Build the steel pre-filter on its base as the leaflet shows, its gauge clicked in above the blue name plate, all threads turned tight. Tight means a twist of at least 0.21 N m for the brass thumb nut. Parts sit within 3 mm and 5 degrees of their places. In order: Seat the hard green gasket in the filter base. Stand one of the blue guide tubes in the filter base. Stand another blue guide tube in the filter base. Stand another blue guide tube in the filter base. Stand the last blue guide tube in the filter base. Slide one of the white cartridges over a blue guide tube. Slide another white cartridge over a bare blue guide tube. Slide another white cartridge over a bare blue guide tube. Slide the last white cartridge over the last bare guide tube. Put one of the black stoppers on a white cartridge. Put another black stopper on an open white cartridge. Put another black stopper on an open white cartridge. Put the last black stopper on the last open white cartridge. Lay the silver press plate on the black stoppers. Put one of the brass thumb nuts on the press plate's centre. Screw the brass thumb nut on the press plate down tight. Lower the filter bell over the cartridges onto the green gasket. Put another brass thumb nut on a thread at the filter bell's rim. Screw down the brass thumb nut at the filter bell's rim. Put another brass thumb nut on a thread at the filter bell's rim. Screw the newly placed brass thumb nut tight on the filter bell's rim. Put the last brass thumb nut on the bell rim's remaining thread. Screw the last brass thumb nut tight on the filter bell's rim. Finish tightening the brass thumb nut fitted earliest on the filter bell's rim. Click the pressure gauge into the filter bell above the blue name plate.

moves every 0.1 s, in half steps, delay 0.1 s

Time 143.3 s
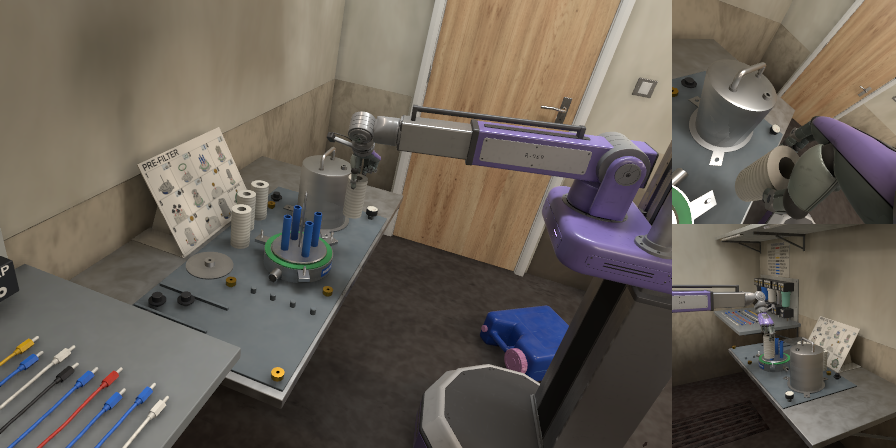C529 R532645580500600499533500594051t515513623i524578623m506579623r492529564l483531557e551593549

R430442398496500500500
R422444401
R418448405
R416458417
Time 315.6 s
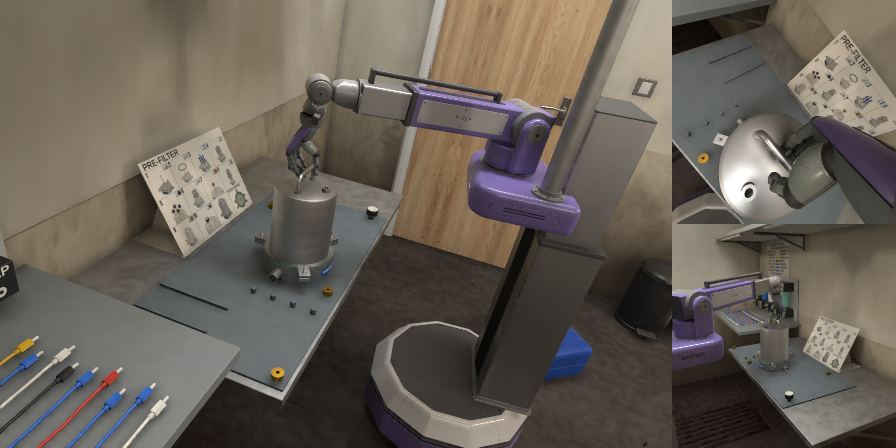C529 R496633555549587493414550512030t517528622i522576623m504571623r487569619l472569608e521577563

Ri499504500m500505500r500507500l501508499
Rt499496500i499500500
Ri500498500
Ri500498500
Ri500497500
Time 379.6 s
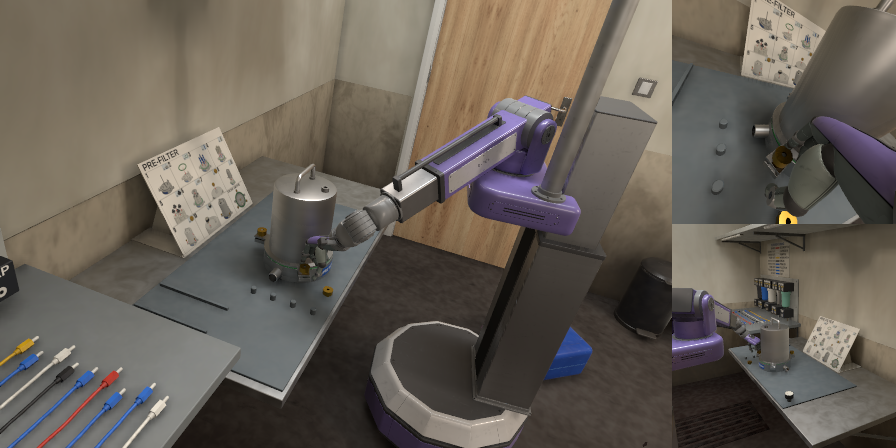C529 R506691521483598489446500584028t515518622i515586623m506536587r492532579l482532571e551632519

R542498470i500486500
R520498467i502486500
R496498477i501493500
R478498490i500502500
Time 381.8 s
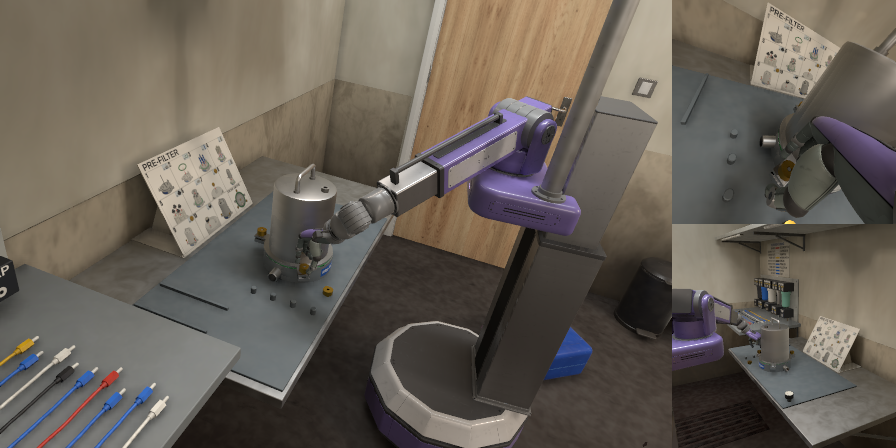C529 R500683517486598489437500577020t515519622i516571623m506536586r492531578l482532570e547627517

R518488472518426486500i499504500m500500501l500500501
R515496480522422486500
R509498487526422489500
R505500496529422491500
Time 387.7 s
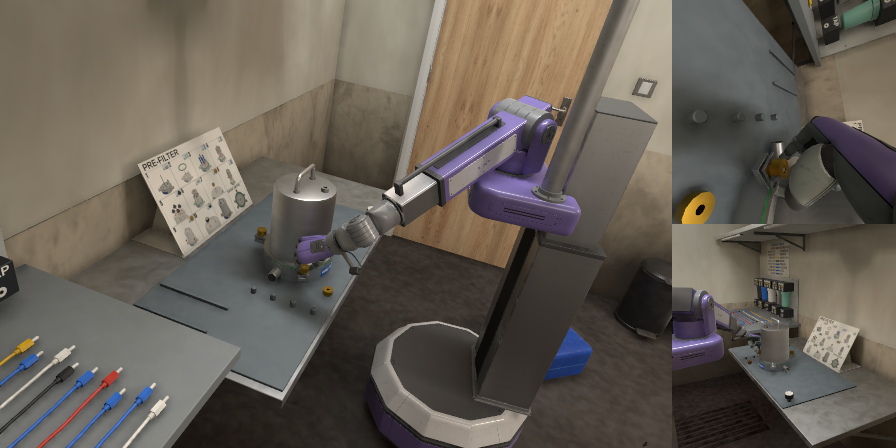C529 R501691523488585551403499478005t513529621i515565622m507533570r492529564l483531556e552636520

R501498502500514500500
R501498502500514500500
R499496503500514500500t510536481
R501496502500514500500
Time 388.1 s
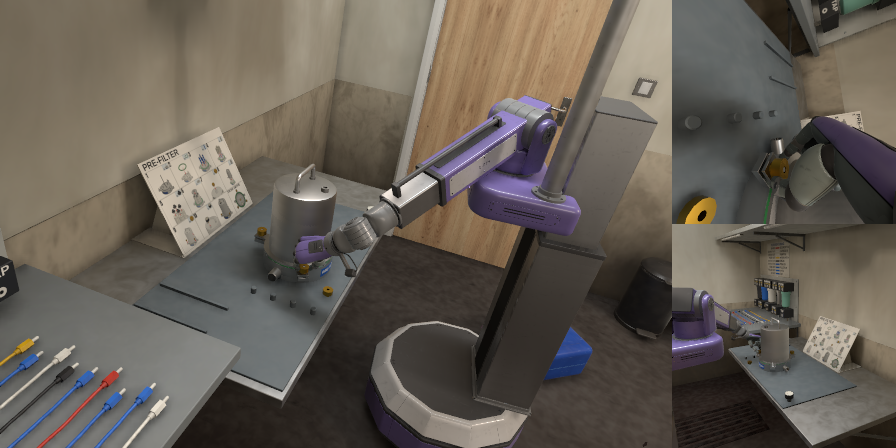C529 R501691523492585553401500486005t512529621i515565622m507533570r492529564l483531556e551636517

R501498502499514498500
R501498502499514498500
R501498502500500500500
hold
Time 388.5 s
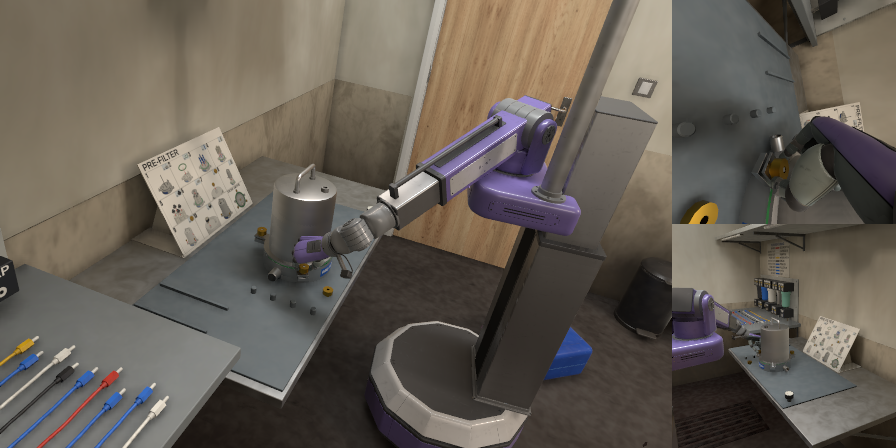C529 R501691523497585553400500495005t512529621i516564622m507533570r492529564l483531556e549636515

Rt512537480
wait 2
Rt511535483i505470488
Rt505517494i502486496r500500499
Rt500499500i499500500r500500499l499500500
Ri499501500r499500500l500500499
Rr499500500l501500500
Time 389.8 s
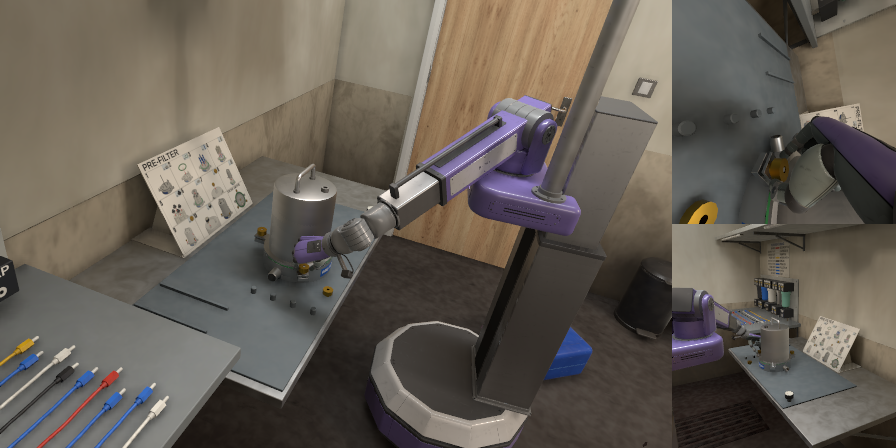C529 R501691523496585553400500493013t513524621i515570623m507533571r492529565l483531557e549636516

Rm499502511l500499508
Rt501501501i500500501l500501507
Ri500498500m500501504r500501503l500502504
Rm500501503r500501503l500502504
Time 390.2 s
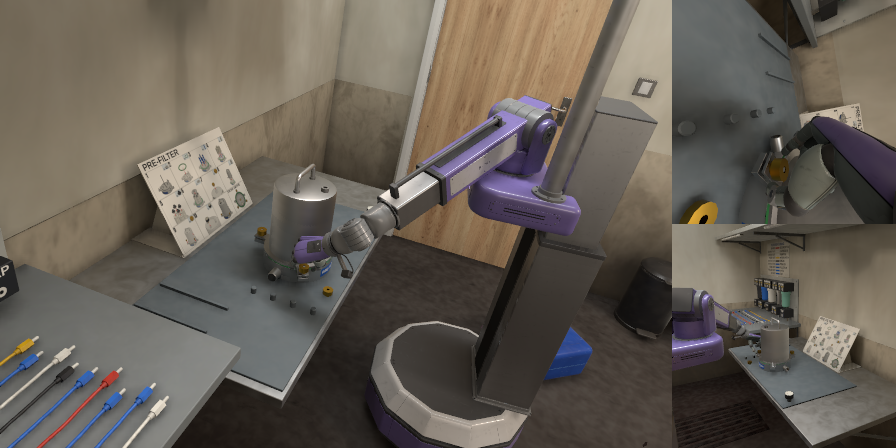C529 R501691523496585553400500493021t515520622i515577623m506535583r492530574l482531566e549636516

Ri499497500m500501503l500501504
Ri499498500m500501503r500501502
R503490501t500497500i499502500m500501502
R503468501498502501500i500502500
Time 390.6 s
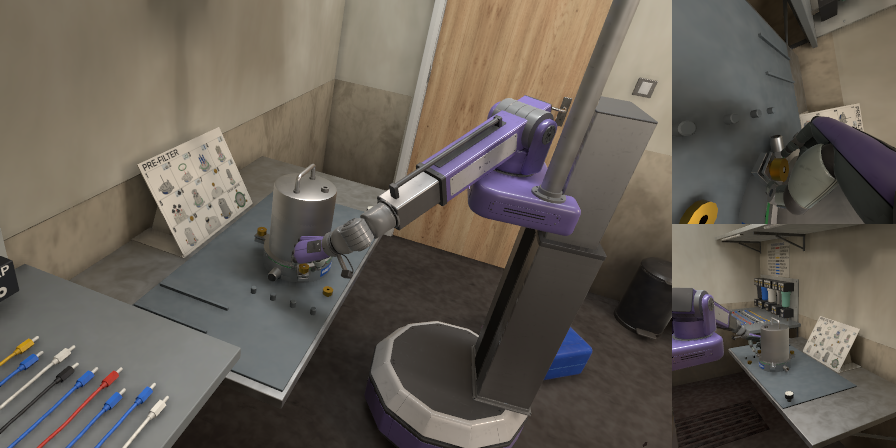C529 R501691523496585553400500493019t515521622i515574623m506536586r492531578l482532570e549636516

R507450497496508500500m500500501
R522450490489526500500
R536462484481546502500
R544476487471560504500
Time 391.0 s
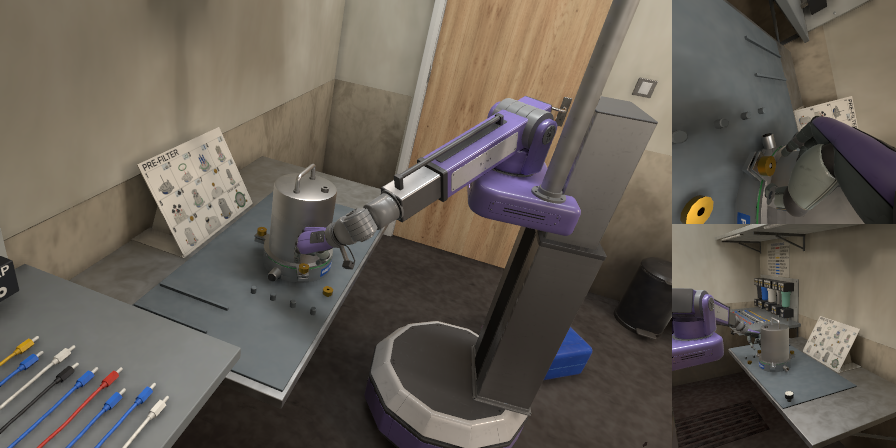C529 R504683522501587548400499504023t515518622i515576623m506536587r492531578l482532570e550629515

R546490495466568507500
R544504505464572512500
R540516511465574516500
R534528513468574521500
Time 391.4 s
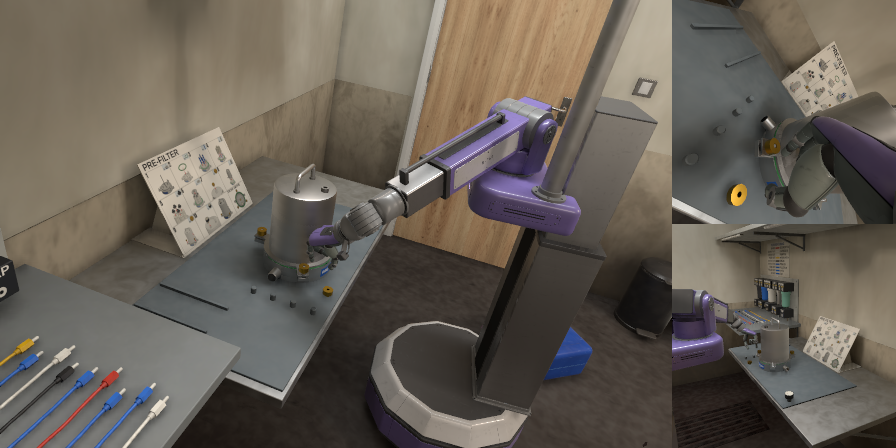C529 R513682520512596523412499548023t515518622i515576623m506536587r492531578l482532570e552625512

R532540512473574523500
R528554509480570520500
R522564505488562516500
R514560502493540510500
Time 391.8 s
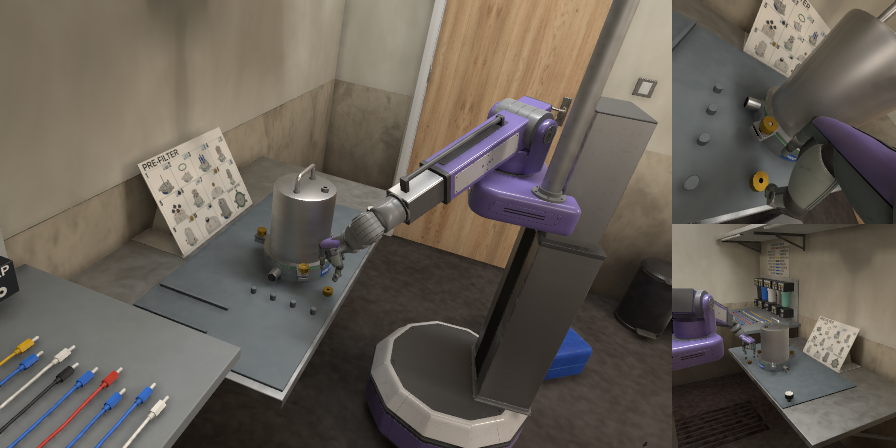C529 R519691521503600502445500584023t515518622i515576623m506536587r492531578l482532570e554630513

R507548501495520504500
R503526501498506501500
hold
hold
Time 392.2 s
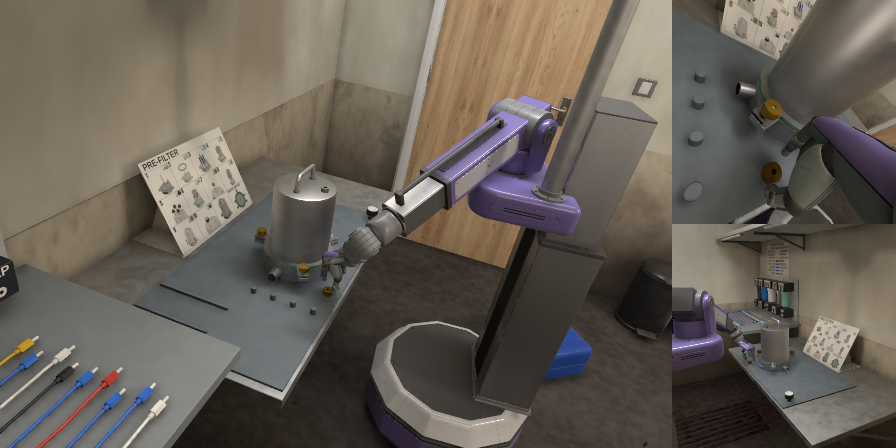C529 R520700521500600500458500591023t515518622i515576623m506536587r492531578l482532570e553639512

hold
R501512502
R501526502
R501530502
R501522502
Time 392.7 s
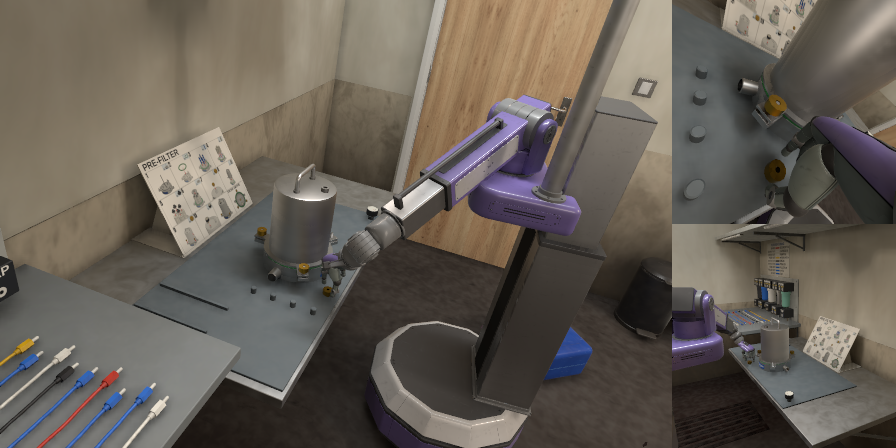C529 R520703521500600500457500590023t515518622i515576623m506536587r492531578l482532570e553641512

R501512502
hold
hold
Rt500503500i500496500
Rt500506500i500492500
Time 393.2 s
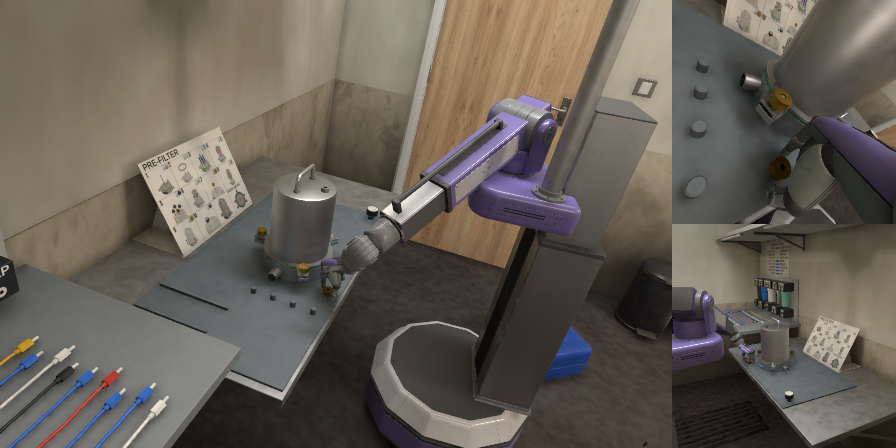C529 R520705521500600500457500590023t515518622i515576623m506536587r492531578l482532570e552644511

Rt500509500i500492500
Rt500511500i500492500
Rt500503500
Rt501504498i501492499m500500499r500500499
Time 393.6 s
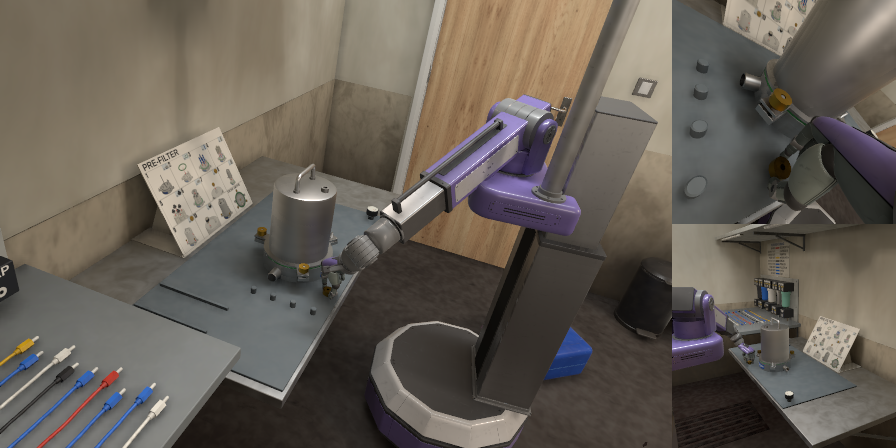C529 R520705521500600500457500590010t515527623i515568623m506536587r492531578l482532570e552644511

Rt501510496i502486497m500498496r500499496l501499497
Rt502518494i503481496l501499496
Rm500498496r500499496l502499496
Rm500498496r500499496l502500496
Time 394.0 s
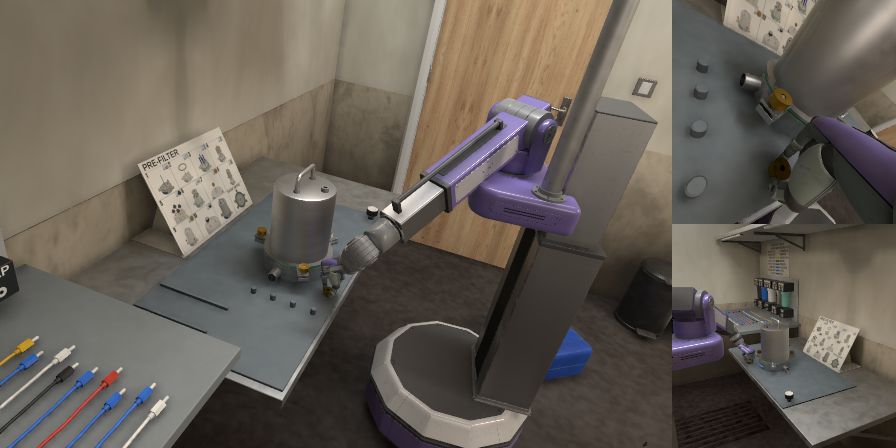C529 R520706521500600500457500590008t514526622i516564623m506534583r492531575l483531567e552644511

Rt503519494m500498496r500499496l501500496
Rm500499496r500499496l501499496
Rm500499496r500499496l500499496
Rt503519494m500499496r500499496l500500496
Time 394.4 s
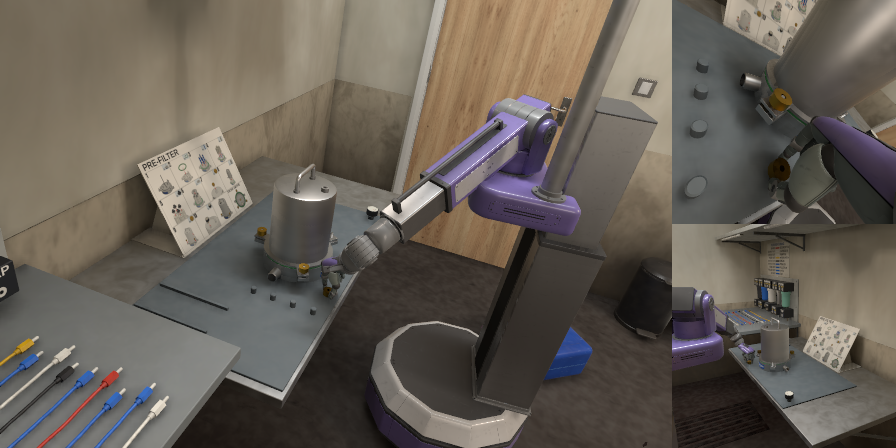C529 R520706521500600500457500590007t514526622i516563622m506533578r492529571l484531562e552644511

Rm500499496r500499496
R503492501m500499496r500499496
R510472498
R525450493m500500497r500500497l500500499
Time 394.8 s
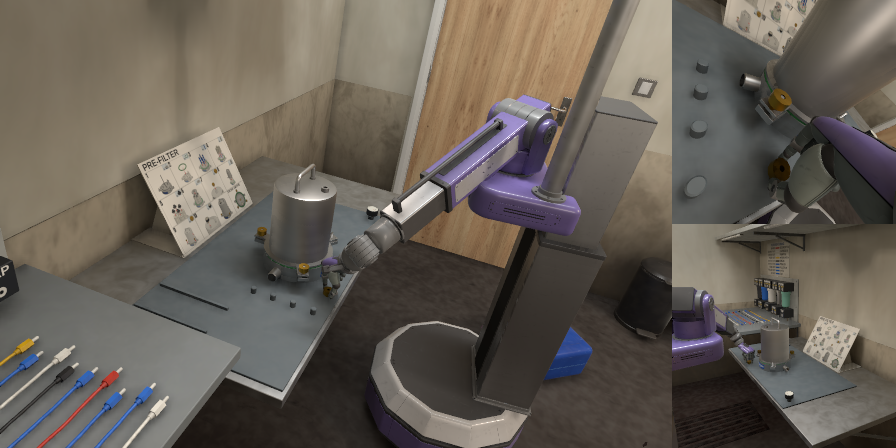C529 R520705521500600500457500590007t514526622i516563622m507531574r492528567l483531558e553644511

R555432482
R576428475
R574440475t504519494m500501498r500501498
R554458483
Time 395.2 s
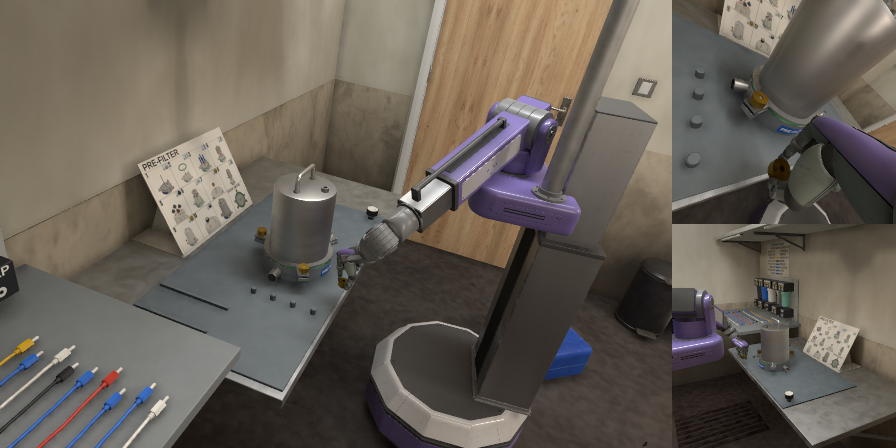C529 R531692517500600500457500590007t515526622i516563622m507532571r492528565l483531557e562633510

R529478491
hold
hold
hold
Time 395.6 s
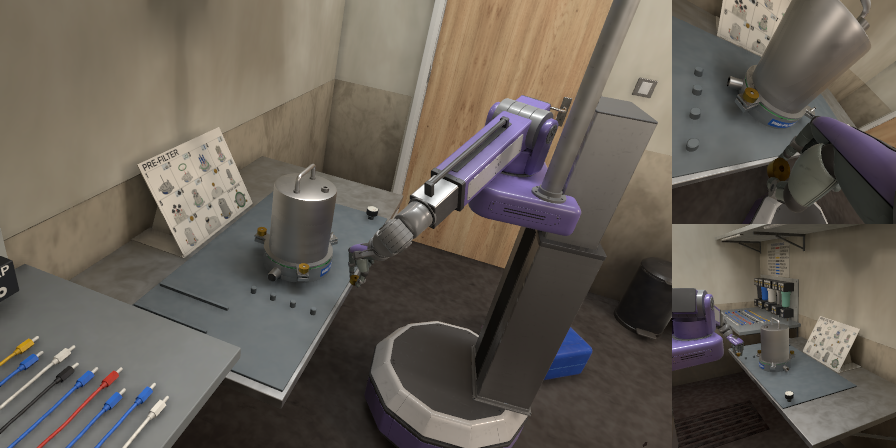C529 R536688515500600500457500590007t516525622i516563622m507533570r492529564l483531557e568629508

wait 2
B500502500
B501507500
B503514500
B505522500
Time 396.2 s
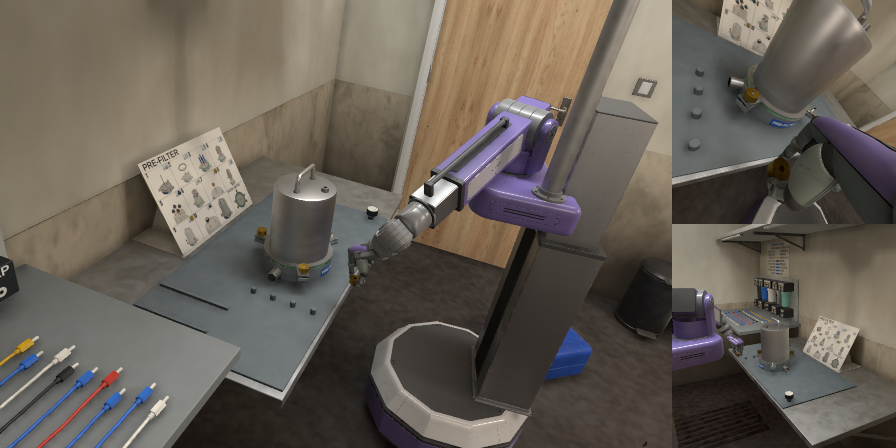C529 R536688514500600500457500590007t516525622i516563622m507533570r492529564l483531557e567629507

B506529500
B507535499
B509542499
B510548500
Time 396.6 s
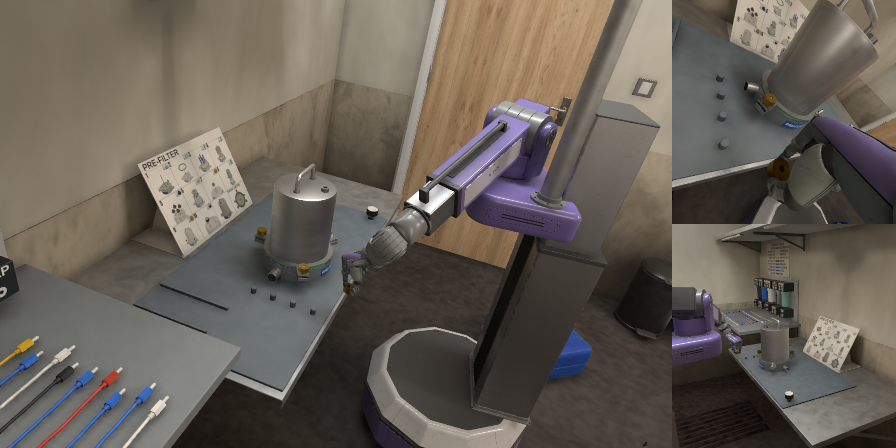C529 R531688503500600500457500590007t516525622i516563622m507533570r492529564l483531557e562629496

B511553500
B511557500
B512562499
B513565499
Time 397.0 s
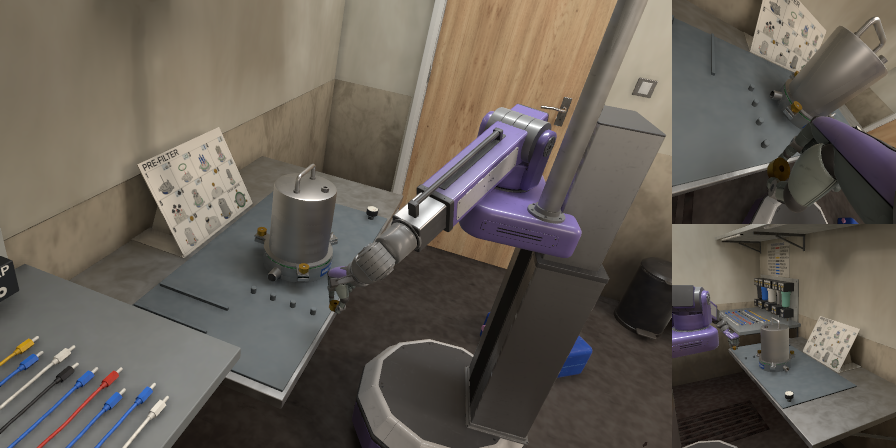C529 R521688482500600500457500590007t516525622i516563622m507533570r492529564l483531557e553629475

B514568500
B515570500
B515570499
B515572499
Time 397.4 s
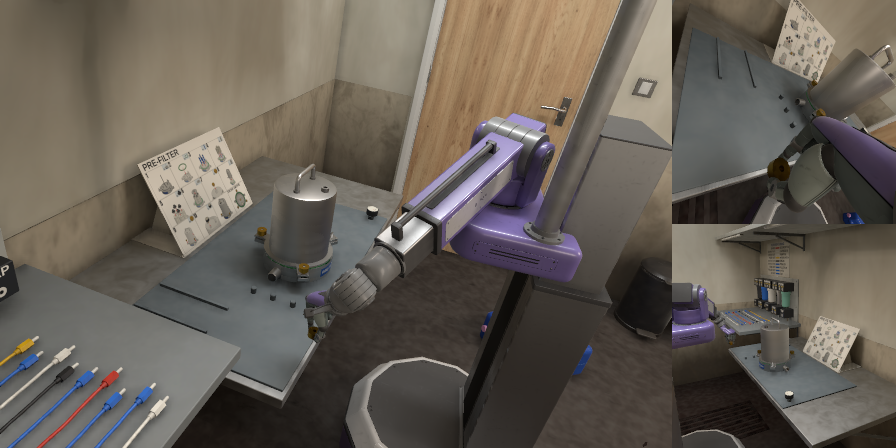C529 R509688455500600500458500591007t516525622i516563622m507533570r492529564l483531557e541629449

B514571499
B514571500
B514570501
B514566499
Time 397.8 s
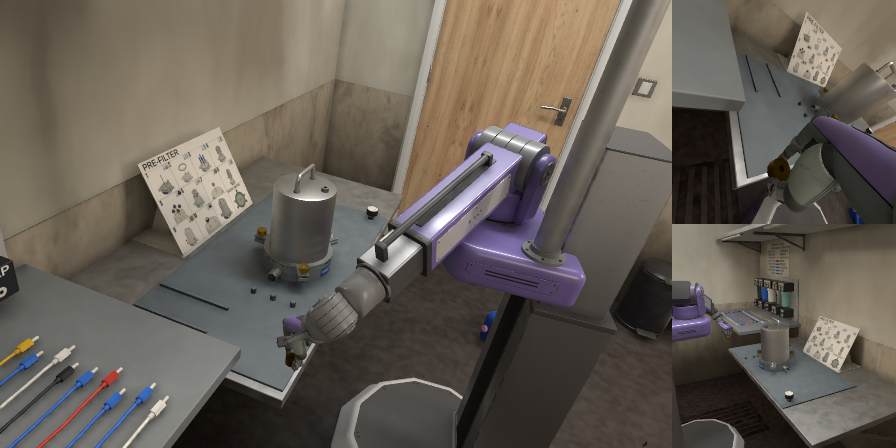C529 R498686429499600499458501591007t516525622i516563622m507533570r492529564l483531557e527629420

B513562499
B512558499
B511553500
B509547500
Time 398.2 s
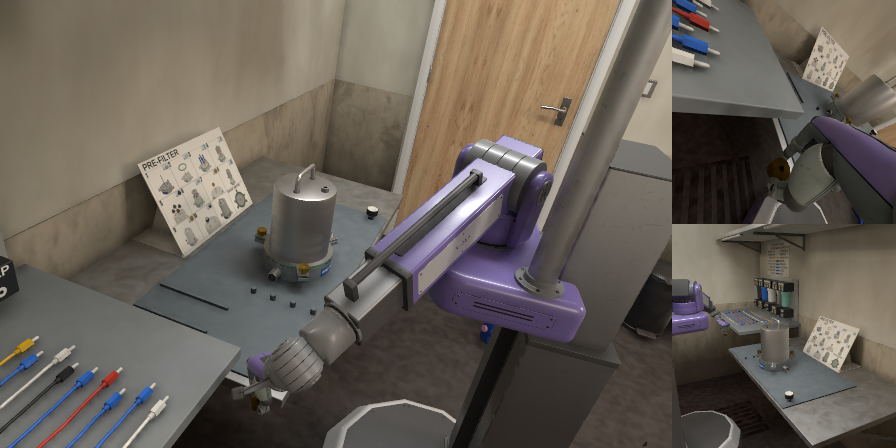C529 R485687403500600500458500591007t516525622i516563622m507533570r492529564l483531557e514630394

B508542500
B507536500
B506529499
B505522500
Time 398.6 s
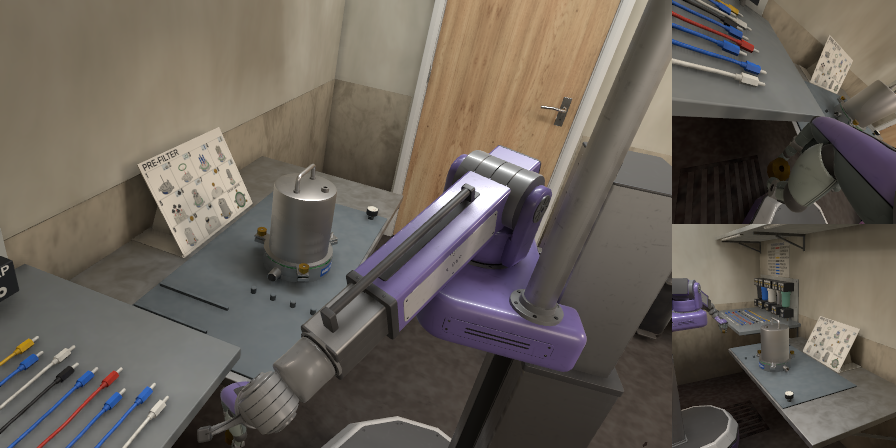C529 R477688385500600500458500591007t516525622i516563622m507533570r492529564l483531557e507630376

B504516498
B502509498
hold
hold
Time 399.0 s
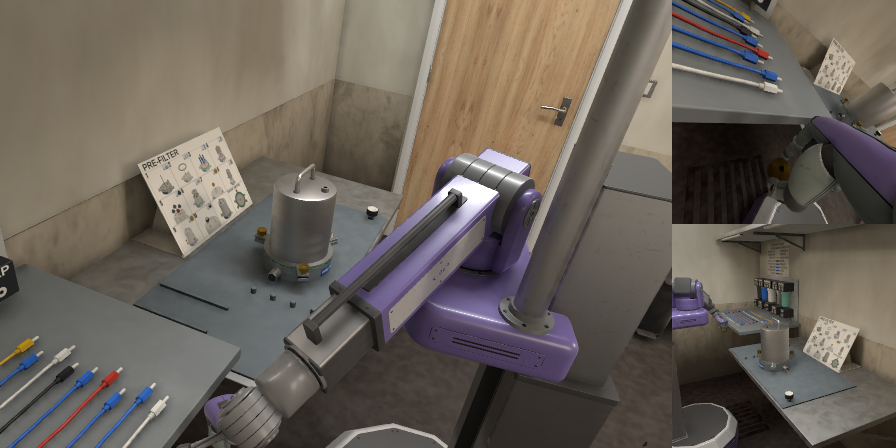C529 R473688379500600500458500591007t516525622i516563622m507533570r492529564l483531557e505629370

R501502497
hold
hold
R502496499 B500500500
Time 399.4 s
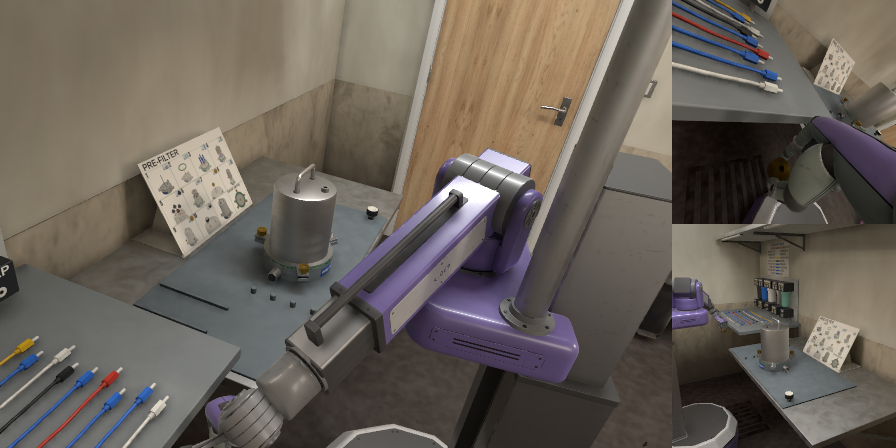C529 R473688379500600500458500591007t516525622i516563622m507533570r492529564l483531557e505630370

R499468503500502500500
R492436510500504500500
R480412533500512500500
R469402558500518500500
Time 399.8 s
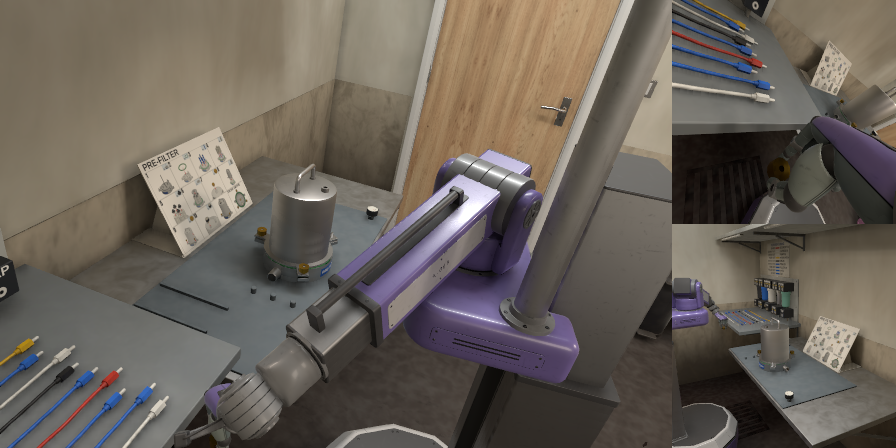C529 R472679381500600500460501592007t516525622i516563622m507533570r492529564l483531557e505624371

R462408581500524500500
R461420597502528499500
R462434610503528501500
R466442617503528501500
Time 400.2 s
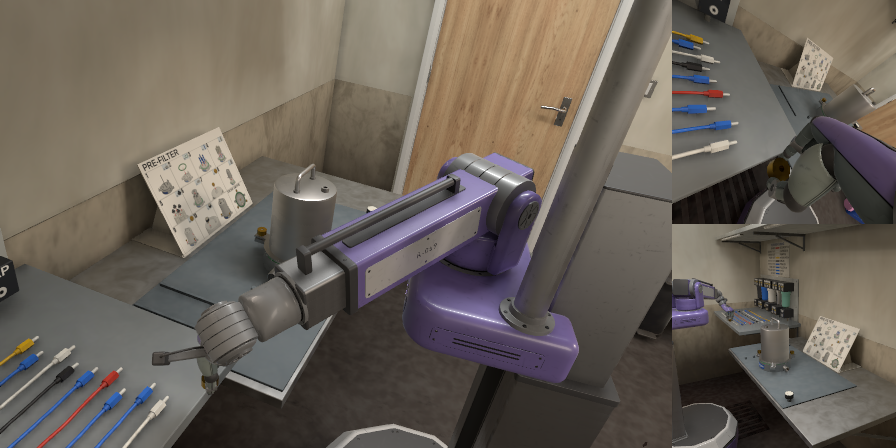C529 R464662398501600499476501597007t516525622i516563622m507533570r492529564l483531557e497609382

R470450622503526501500
R474454624503526501500
R481460626503524501500
R485460630503522501500
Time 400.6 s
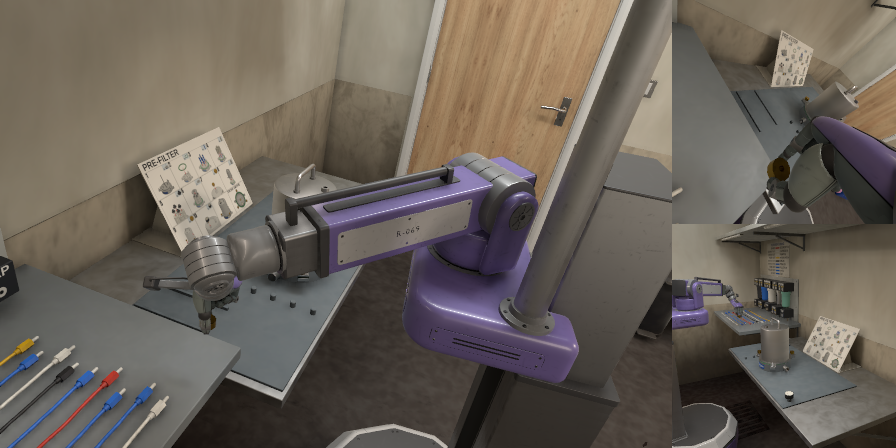C529 R458651422500600499493501600007t516525622i516563622m507533570r492529564l483531557e488600400

R490464632503520501500
R493464633503518501500
R498466631503516501500
R501466632503514501500
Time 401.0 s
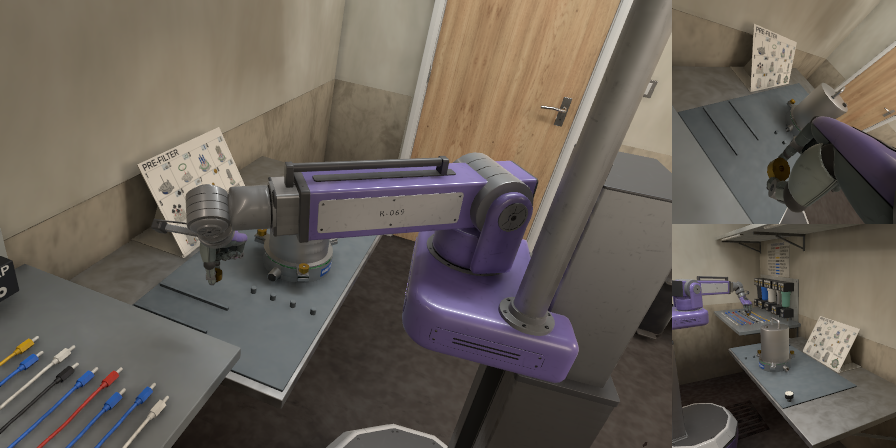C529 R456644448500600499506501600007t516525622i516563622m507533570r492529564l483531557e484593421

R507468631502512499500
R510470632502512499500
R514470632503510501500
R517470633503506501500
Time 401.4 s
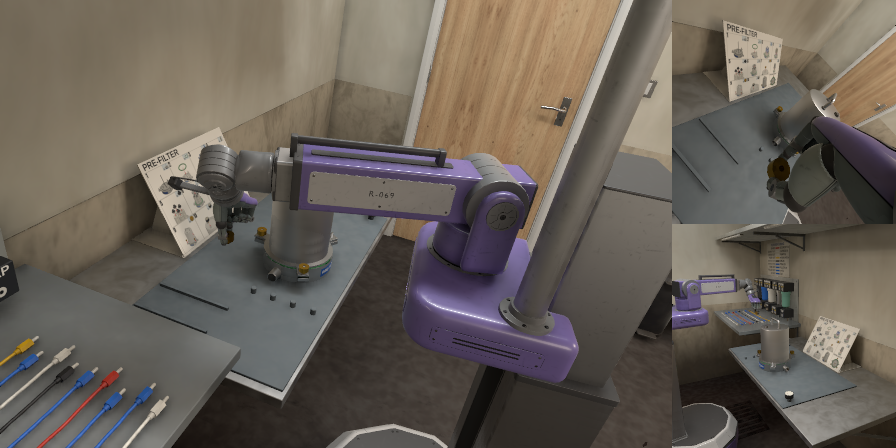C529 R457638475501600498515501599007t516525622i516563622m507533570r492529564l483531557e483587442

R523470632503504501500
R525470631
R530470632
R533472630503498501500
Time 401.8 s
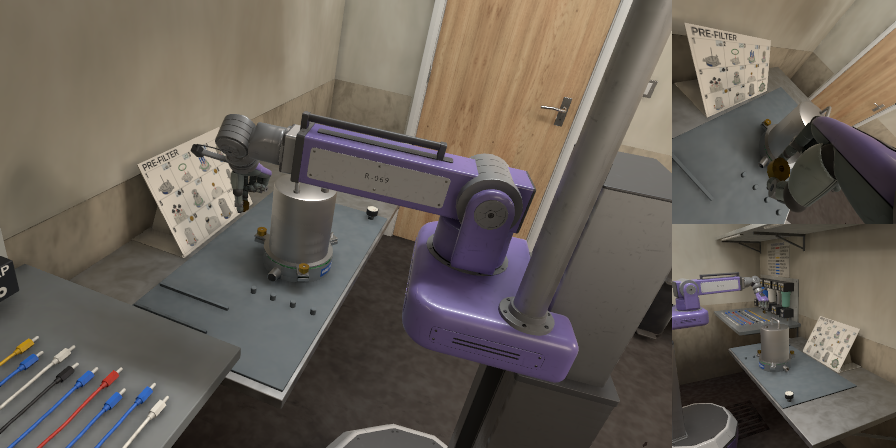C529 R461631501500600498517502598007t516525622i516563622m507533570r492529564l483531557e485582463

R538472630503496501500
R541474628503492501500
R546474629504490500500
R550474624504486500500
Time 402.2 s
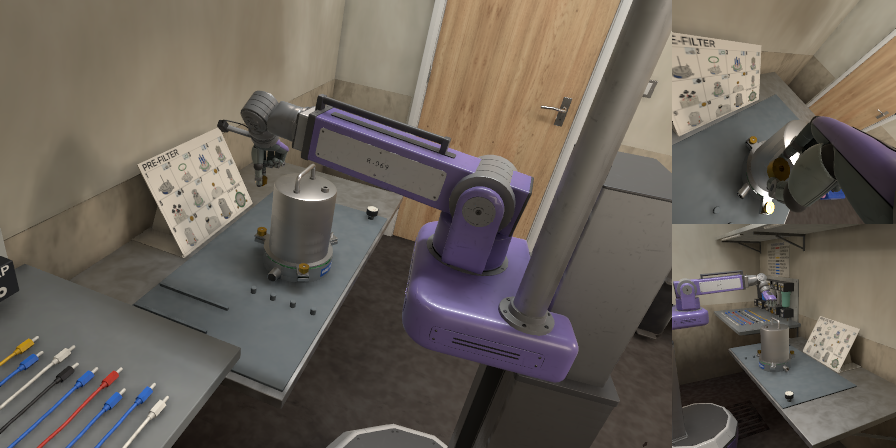C529 R469626527500600498514502599007t516525622i516563622m507533570r492529564l483531557e491578484

R557476624502482499500
R561478624502478499500
R567482621503474501500
R572486614503468501500
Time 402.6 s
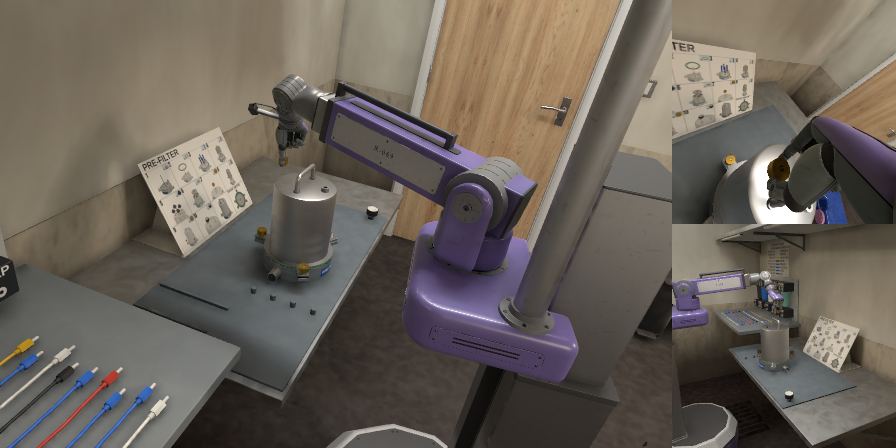C529 R479621551501600498501502600007t516525622i516563622m507533570r492529564l483531557e502574504

R581492610503460501500
R588502605503454501500
R595522591503444501500
R598542574503436501500
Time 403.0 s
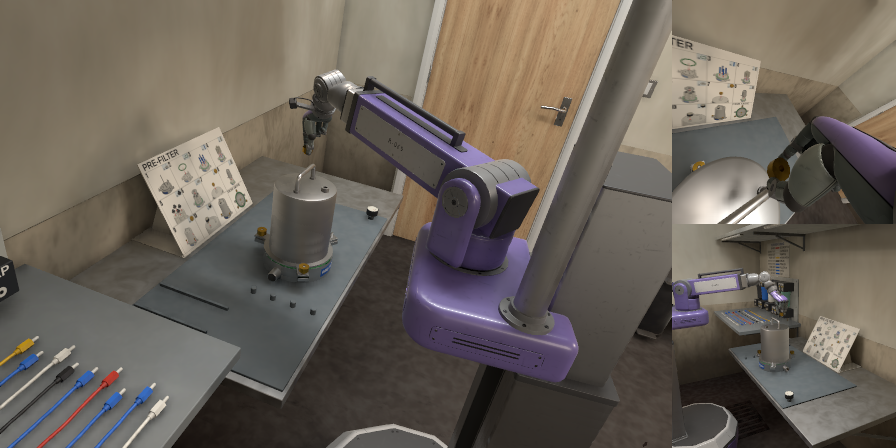C529 R495621573501600498473502596007t516525622i516563622m507533570r492529564l483531557e519572523

R594572547503432501500t502520493i502485496r499500498
R582596524503436501500
R561618503503446501500
R544628491501456502500
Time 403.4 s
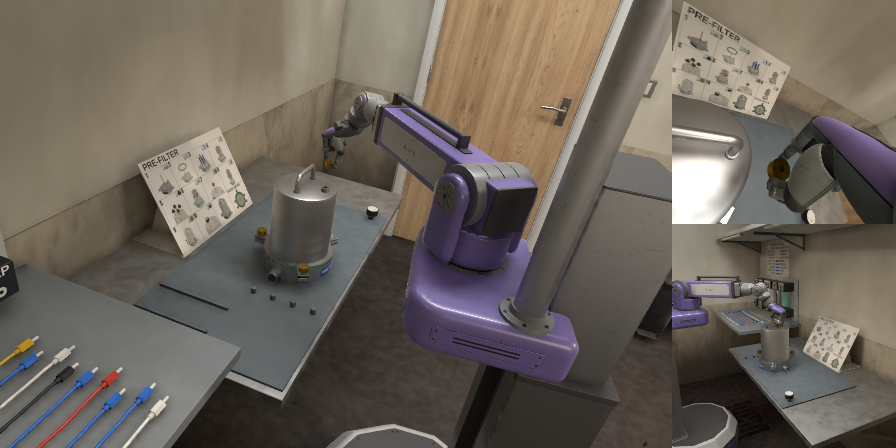C529 R512636582501600499434501575007t516526622i516563622m507533570r492529564l483531557e541583536

R530632484500468500500
R522632486500478500500
R512632488502484499500
R508624490500490500500
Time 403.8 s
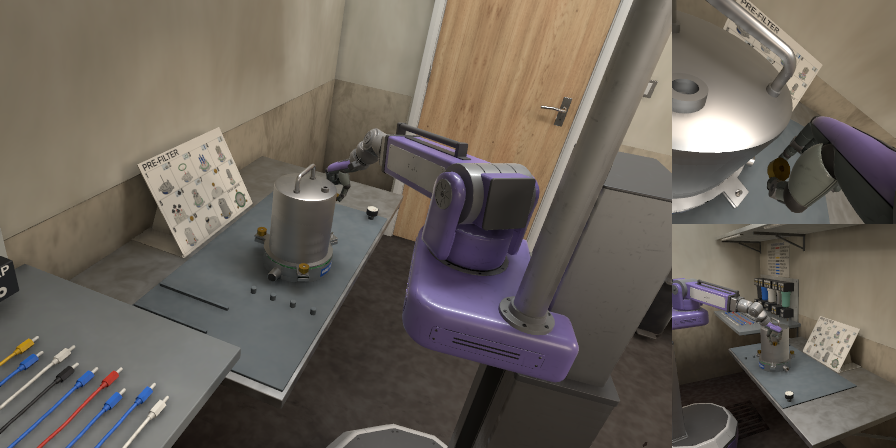C529 R517663579501600500420501560007t516526622i516563622m507533570r492529564l483531557e550604540

R503600492
R503570497
R501536497
hold
